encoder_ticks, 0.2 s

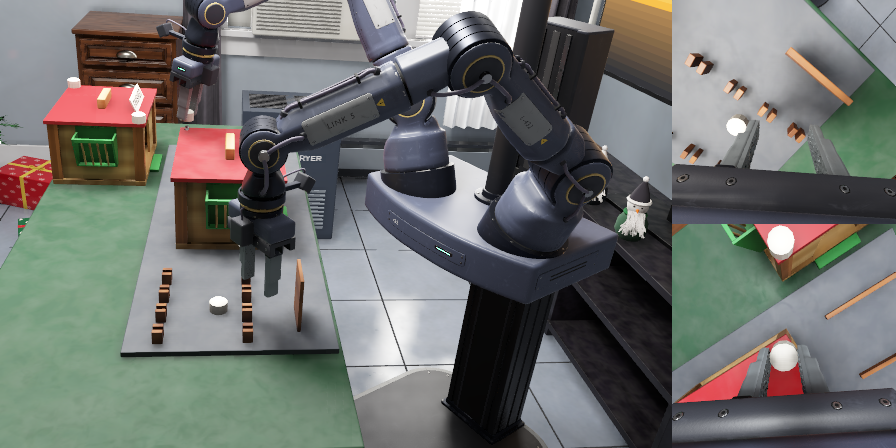R joints 47 18 30 92 -41 61 -127, 446 -464 201, 12 -18 -98, -84 -55 0, 28. L joints -19 57 0 68 -22 63 35, 569 33 95, 0 0 -100, -7 100 0, 52. Torso joints 528. Base. Camera 1052 793 660, -57 -69 -45, -80 60 8
2581,2251,2390,3097,1585,2737,607,28,1829,2702,2052,2825,1800,2766,2444,52,528,0,0,2048

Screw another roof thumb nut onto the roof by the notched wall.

2581,2251,2390,3096,1586,2738,607,0,1804,2798,2052,2712,1807,2785,2465,52,528,0,0,2048
